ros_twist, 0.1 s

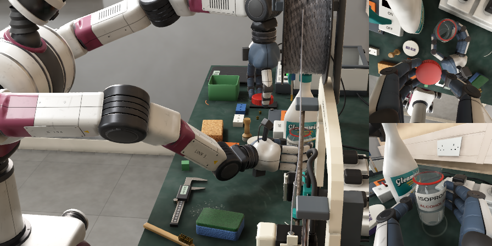R 866 101 825, 76 64 -14, 64 -76 1, 56, tips 0 -38 145, 23 35 146, 0 36 147, -23 36 146. L 776 122 956, 0 0 -100, 25 -97 0, 46, tips 0 29 144, 23 -26 145, 0 -35 146, -23 -26 146. Camera 834 -1241 1496, -17 90 -41, 98 17 -4

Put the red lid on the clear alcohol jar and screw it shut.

right_twist: {linear: {x: -0.009, y: -0.003, z: 0.010}, angular: {x: 0.00, y: 0.00, z: 0.00}}
right_gripper: {position: 0.042}
right_thumb: {thumb_x: 0.000, thumb_y: 0.000, thumb_z: 0.000}
right_index: {index_x: 0.000, index_y: 0.000, index_z: 0.000}
right_middle: {middle_x: 0.000, middle_y: 0.000, middle_z: 0.000}
right_ring: {ring_x: 0.000, ring_y: 0.000, ring_z: 0.000}
left_twist: {linear: {x: 0.000, y: 0.000, z: 0.000}, angular: {x: 0.00, y: 0.00, z: 0.00}}
left_gripper: {position: 0.032}
left_thumb: {thumb_x: 0.000, thumb_y: 0.000, thumb_z: 0.000}
left_index: {index_x: 0.000, index_y: 0.000, index_z: 0.000}
left_middle: {middle_x: 0.000, middle_y: 0.000, middle_z: 0.000}
left_ring: {ring_x: 0.000, ring_y: 0.000, ring_z: 0.000}
